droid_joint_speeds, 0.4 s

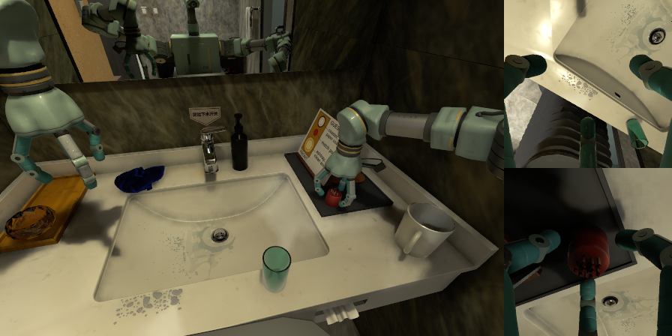R joints 107 47 -118 82 -103 91 59, 557 -348 45, 0 0 -100, -58 81 0, 60, tips 0 -38 146, 33 19 147, -33 19 147. L joints 127 40 -110 90 -101 117 -13, 498 248 253, 0 0 -100, 94 -33 0, 88, tips 0 52 147, 45 -26 147, -45 -26 147. Torso joints 252. Base. Head -10 36. Camera 112 -15 503, 79 -14 -59, -17 -98 0

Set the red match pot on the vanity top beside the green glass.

[0.00, -0.02, -0.01, -0.01, -0.01, 0.01, 0.00, 0.61, 0.000, 0.010, 0.000, -0.010, -0.005, 0.000, 0.010, -0.007, -0.001, 0.00, 0.00, 0.00, 0.00, 0.00, 0.00, 0.00, 0.38, 0.000, 0.000, 0.000, 0.000, 0.000, 0.000, 0.000, 0.000, 0.000, 0.000, 0.000, 0.000, 0.000, 0.00, 0.00]
